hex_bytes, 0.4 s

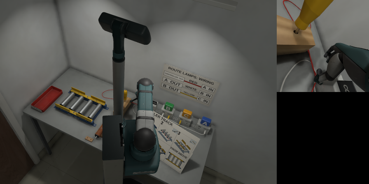R 106 1425 1207, 15 99 2, -17 1 98, 32, tips 16 14 109, 15 79 110, 6 44 74. Base. Camera 1473, 5 73 68, 100 -7 0

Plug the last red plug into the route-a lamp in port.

7D07A77A87F883C887A8C800800800800800800800800800800800800
